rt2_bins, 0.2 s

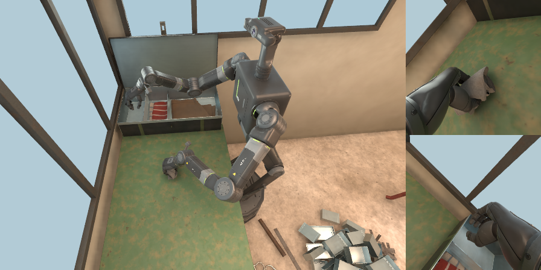R 630 -210 1064, 7 1 -100, 99 14 7, 17, tips 15 31 124, 21 63 125, 4 63 125, -13 63 122, -27 65 110. L 466 98 824, 0 0 -100, -91 40 0, 16, tips 16 -28 125, 21 -59 126, 4 -57 126, -13 -53 122, -28 -52 109. Base. Camera 392 777 1933, -10 -63 -77, -99 16 0

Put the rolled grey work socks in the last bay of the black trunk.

0 128 128 128 128 128 128 209 128 128 128 128 128 128 128 128 128 128 128 128 128 128 128 128 128 138 128 128 128 253 128 129 128 128 128 128 128 127 128 128 128 128 128 128 128 128 128 128
